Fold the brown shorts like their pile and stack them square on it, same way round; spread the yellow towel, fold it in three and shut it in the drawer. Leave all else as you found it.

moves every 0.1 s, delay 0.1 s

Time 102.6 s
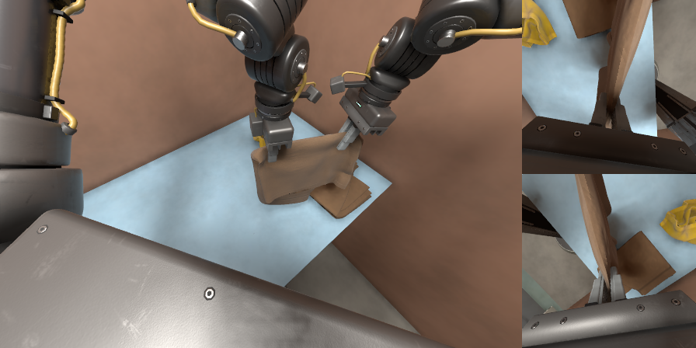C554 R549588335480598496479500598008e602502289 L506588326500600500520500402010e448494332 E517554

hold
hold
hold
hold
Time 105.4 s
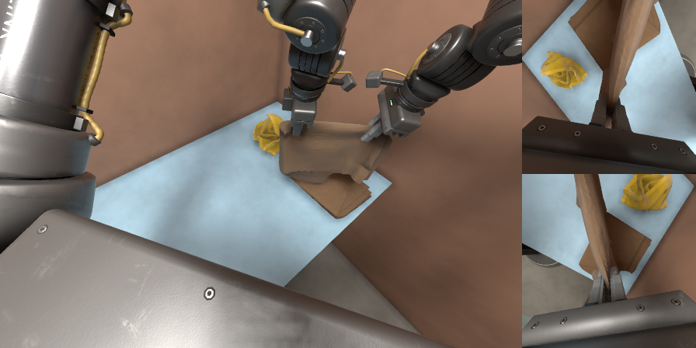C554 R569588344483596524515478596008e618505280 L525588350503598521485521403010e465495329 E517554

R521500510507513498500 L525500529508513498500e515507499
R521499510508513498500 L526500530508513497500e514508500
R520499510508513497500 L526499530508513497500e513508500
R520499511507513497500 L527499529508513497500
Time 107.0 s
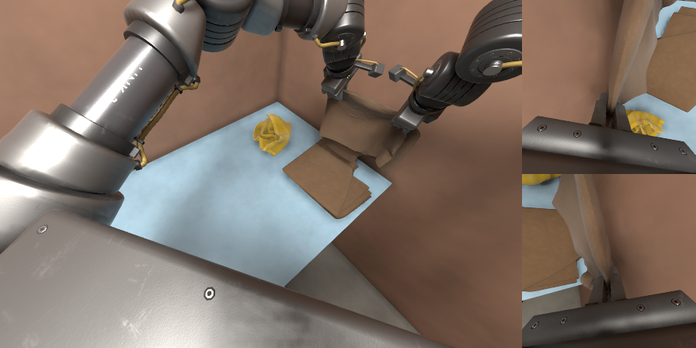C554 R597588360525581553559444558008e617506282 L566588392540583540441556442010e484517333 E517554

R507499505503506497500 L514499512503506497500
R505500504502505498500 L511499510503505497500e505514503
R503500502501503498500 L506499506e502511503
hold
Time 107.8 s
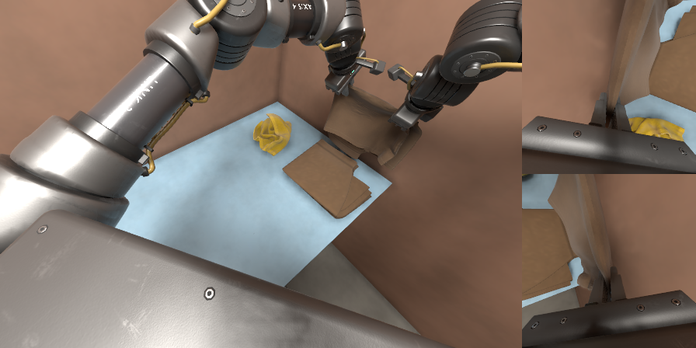C554 R600588363533578553561439551008e614507285 L572588397547579539439561449010e487524334 E517554

R500499500
hold
hold
hold
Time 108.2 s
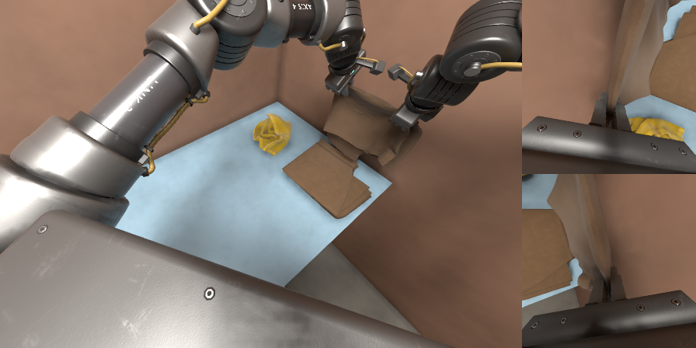C554 R600588363533578553561439551008e614507285 L572588396546580539439561449010e487524334 E517554

hold
hold
hold
hold
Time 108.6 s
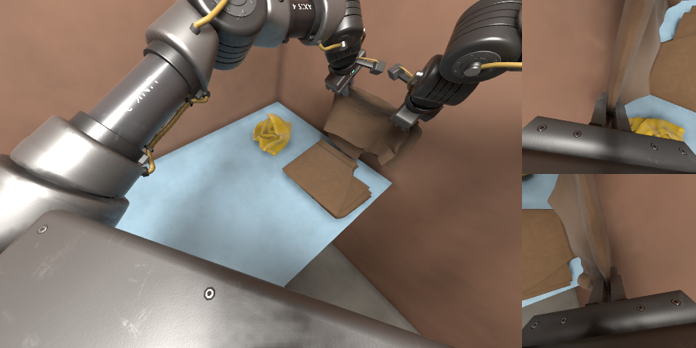C554 R600588363533578553561439551008e614507285 L572588396546580539439561449010e487524334 E517554

hold
hold
hold
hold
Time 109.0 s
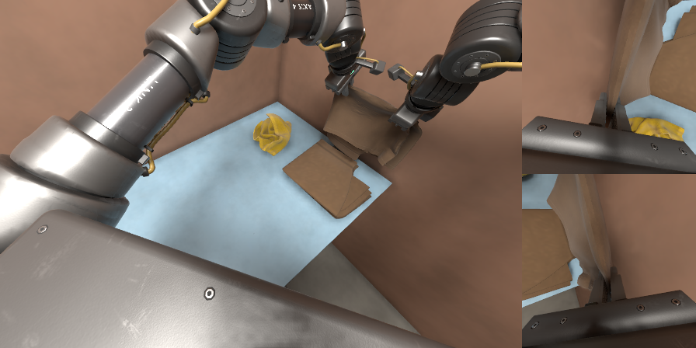C554 R600588363533578553561439551008e614507285 L572588396546580539439561449010e487524334 E517554

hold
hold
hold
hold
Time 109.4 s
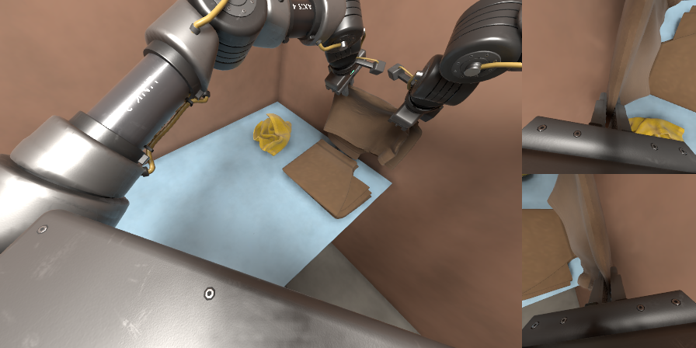C554 R600588363533578553561439551008e614507285 L572588396546580539439561449010e487524334 E517554

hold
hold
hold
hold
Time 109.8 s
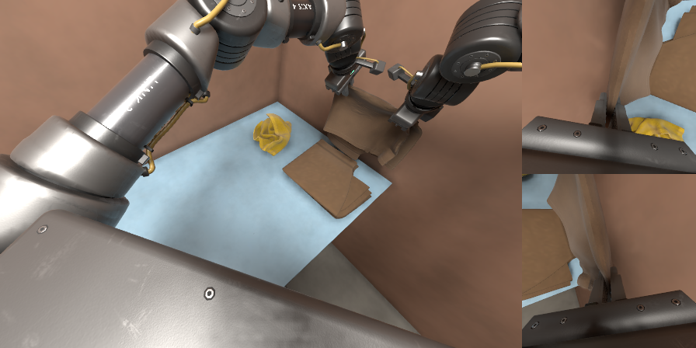C554 R600588363533578553561439551008e614507285 L572588396546580539439561449010e487524334 E517554

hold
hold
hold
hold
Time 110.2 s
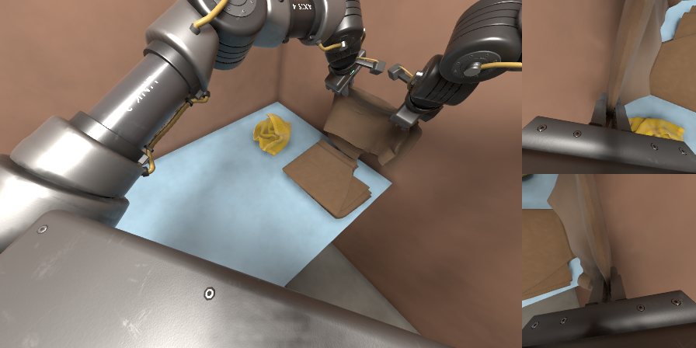C554 R600588363533578553561439551008e614507285 L572588396546580539439561449010e487524334 E517554

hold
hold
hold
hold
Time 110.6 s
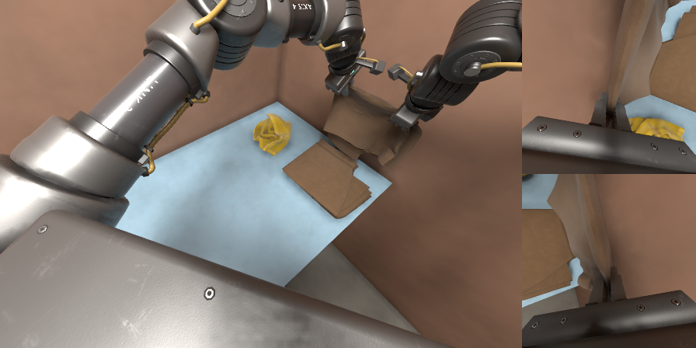C554 R600588363533578553561439551008e614507285 L572588396546580539439561449010e487524334 E517554

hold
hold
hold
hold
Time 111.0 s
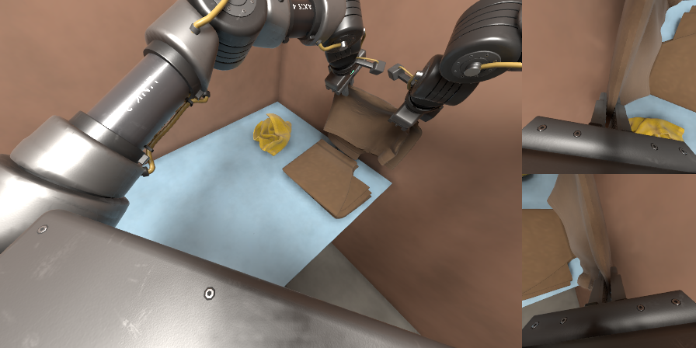C554 R600588363533578553561439551008e614507285 L572588396546580539439561449010e487524334 E517554

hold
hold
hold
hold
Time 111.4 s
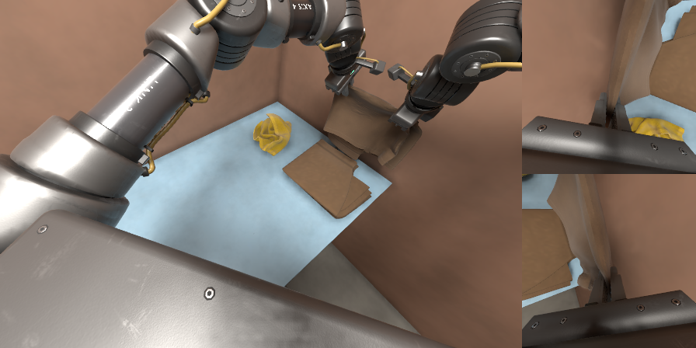C554 R600588363533578553561439551008e614507285 L572588396546580539439561449010e487524334 E517554

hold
R504501503502500498500 L504502504502500498500
R509504506503500497500 L509504507503500497500
R512506509504501496500 L511506509504500496500
R513506509504501496500 L512505510504500495500
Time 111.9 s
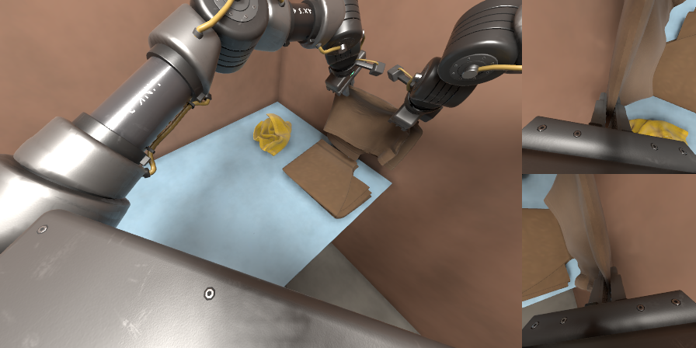C554 R602589364534576555559437550008e614508286 L573589398548578540440563450010e488526335 E517554

R511505509504500495500e503512505 L511506509504500495500
R510505508504500495500e506514504 L510504509504500495500
R510505508504500495500 L510504509504500496500
R511505508504500495500 L511504510504500496500
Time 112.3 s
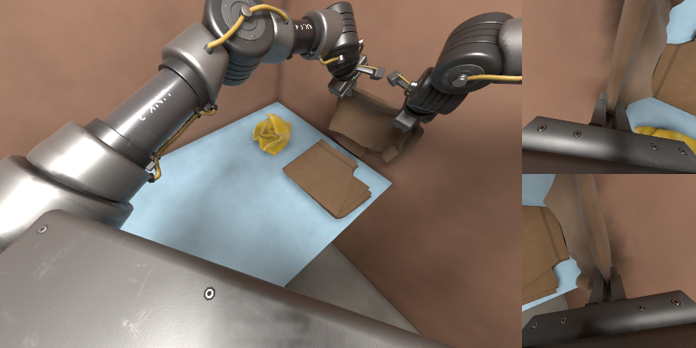C554 R606591368539571558556431547008e615513288 L578591402553573544444569453010e490531335 E517554

R512505509504500496500 L511506509504500496500
R511506508504500496500 L510506509504500495500
R506509505e504514504 L506509506
R502513502e506519504 L502513503
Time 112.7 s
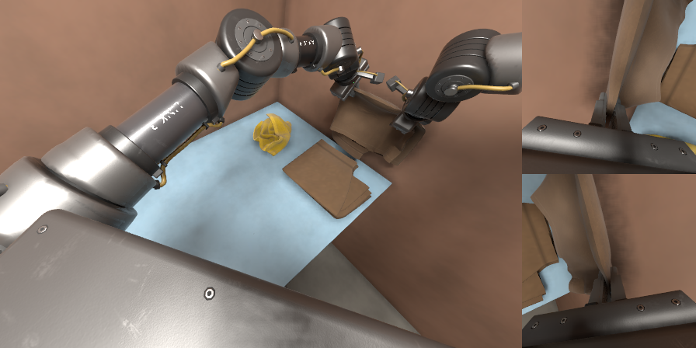C554 R611594372543566562551426543008e616516289 L583594405557567547448574457010e493538334 E517554

R500515500e506520504 L500515500
R500516499e502514504 L500516499
R500515499 L499516500
R499515499 L499515500
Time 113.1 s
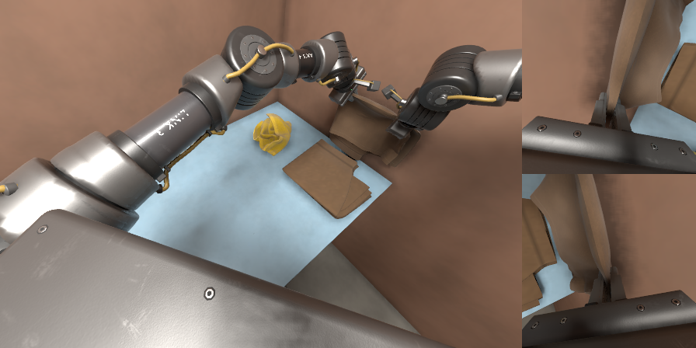C554 R612600372544565562551425543008e618523291 L583600406558566548449575457010e494543334 E517554

R497513497 L497513498
R495513495 L495512496
R494512494 L493511495
R494511494 L493511495
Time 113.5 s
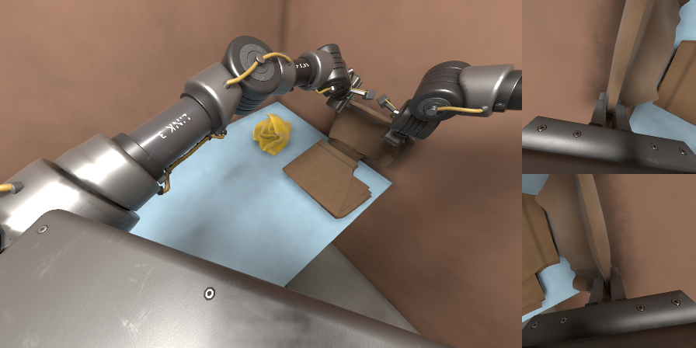C554 R611606372543565562551425543008e618527292 L582606405558566548449575458010e493545335 E517554

R494511495 L494511495
R494512495 L494511495
R494512494 L493512495500500501500
R493511493499500501500 L493512494
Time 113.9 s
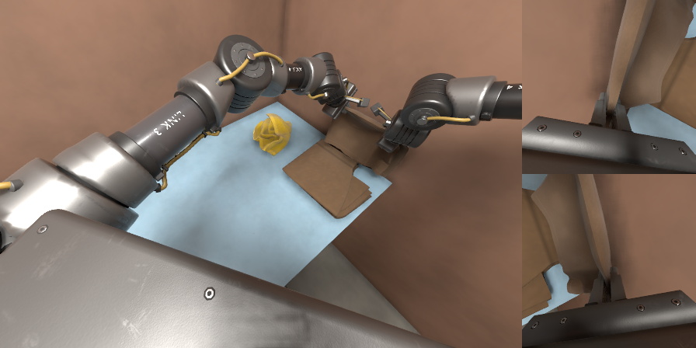C554 R608611370543565562551425543008e617530294 L580611404558566548449575458010e489546338 E517554

R492511493499500502500 L492512493499500502500
R492511493499500502500 L492511493498500502500
R493512493499500502500 L492512493498500502500
R493511494 L492511494
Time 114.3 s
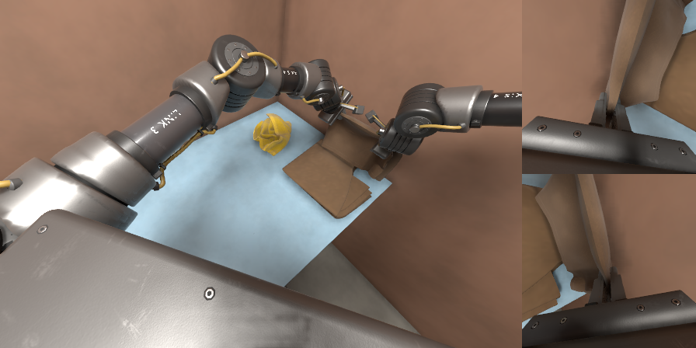C554 R605616367542567562552427544008e616532295 L577616401556568547448573457010e487547339 E517554

R496507496499501501500 L495507497499500501500
R498502498
hold
hold
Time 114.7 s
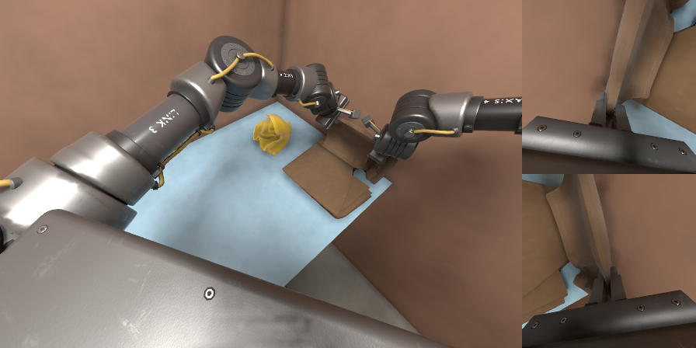C554 R604619366541568560554428544008e616534295 L575619399555570546447572455010e485547340 E517554

hold
hold
hold
hold
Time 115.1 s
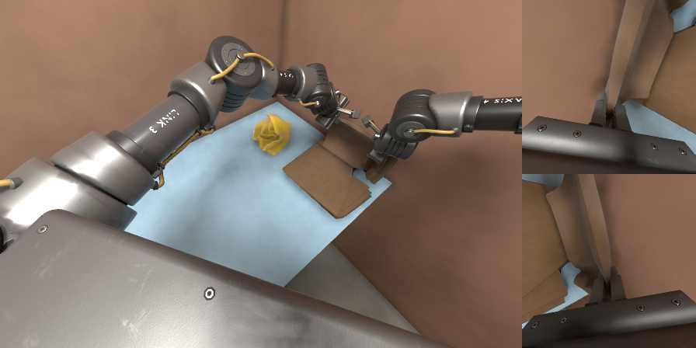C554 R604619366541568560554428545008e616534296 L575619399555570546446572455010e485547340 E517554

hold
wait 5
R497503497 L496503497
R493507494 L493507494
R491509492 L491509493
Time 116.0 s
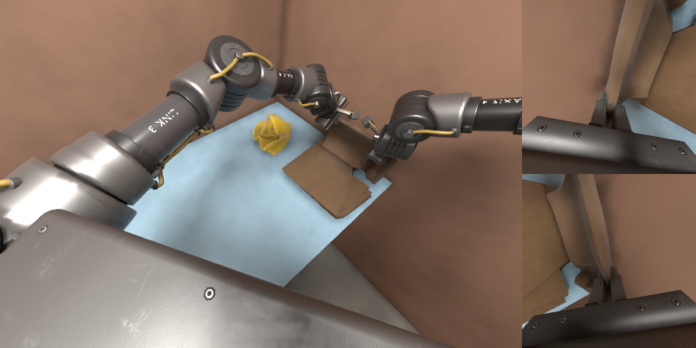C554 R603620365541568560554428545008e615534296 L574620399555570546446572455010e485547340 E517554

R491508492 L490509493
R491507492 L490507492
R491505492 L491504492
R491503491 L491502492
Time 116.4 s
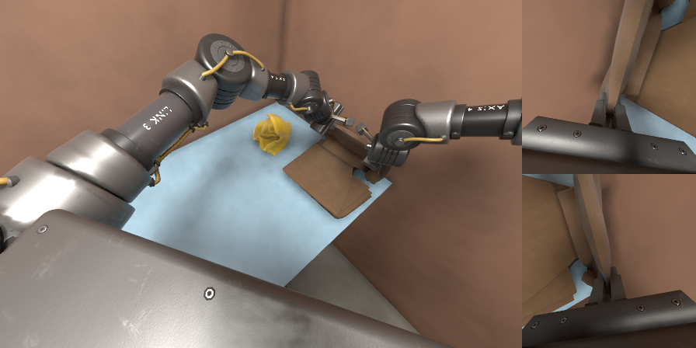C554 R599623362541568560554428545008e613536297 L571623396555570546447572455010e480547342 E517554

R491503491 L491503492
R491503492 L490504492
R491503492 L490503493
R490503492 L490503492
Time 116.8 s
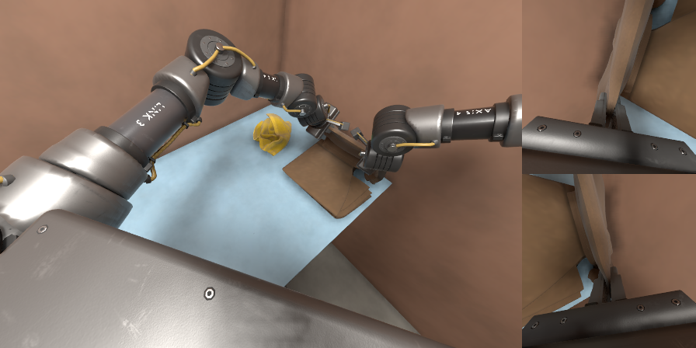C554 R595624359541568560554428544008e611537299 L567625393555570546447572455010e476546344 E517554

R490503491 L490503492
R491503491 L490503492
R491504491e490499505 L491503492
R491505492e487497506 L491505492
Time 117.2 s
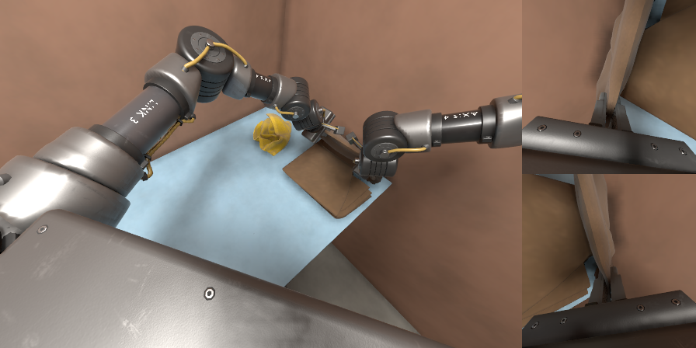C554 R591626355541568560554428544008e608538301 L563626389555570546447572455010e472545346 E517554

R491505492e485498507 L490506492
R490505492e484498507 L490506492
R490505492e483497507 L490506492
R491505492 L490506492
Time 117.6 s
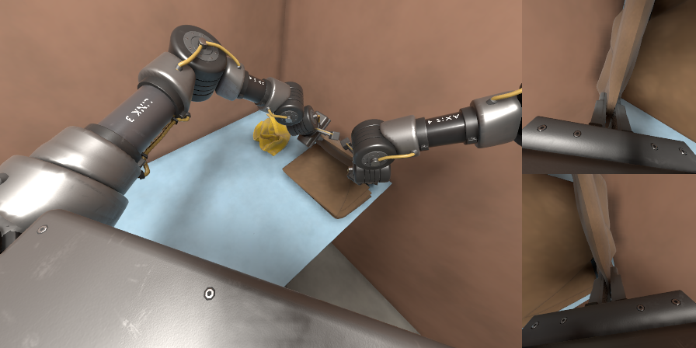C554 R588628352541568560554428545008e602538304 L559628386555570546447572455010e468545347 E517554

R491506492 L490506492
R491506492e485502506 L491506493
R491506492e483500506 L491506492
R490505491e482499506 L490506492
